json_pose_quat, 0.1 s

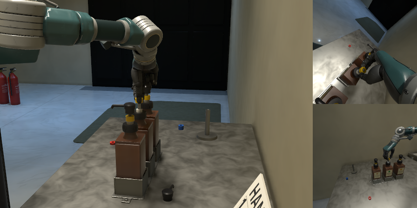R 363 -293 246, -2 0 -100, 32 95 -1, 15, tips 15 32 124, 24 62 125, 6 62 125, -10 43 56, -22 42 51. Base. Camera 47 -1263 506, 34 90 -27, 93 -36 0
{"arm": {"position": [0.363, -0.293, 0.246], "rotation": [0.010, -0.164, -0.986, 0.003], "gripper": 0.015, "thumb": [0.015, 0.032, 0.124], "index": [0.024, 0.062, 0.125], "middle": [0.006, 0.062, 0.125], "ring": [-0.010, 0.043, 0.056], "little": [-0.022, 0.042, 0.051]}, "base": [0.000, 0.000, 0.000]}

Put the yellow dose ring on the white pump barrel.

{"arm": {"position": [0.363, -0.292, 0.232], "rotation": [0.009, -0.164, -0.986, 0.004], "gripper": 0.001, "thumb": [0.016, 0.041, 0.121], "index": [0.023, 0.057, 0.123], "middle": [0.006, 0.058, 0.123], "little": [-0.021, 0.041, 0.051]}}
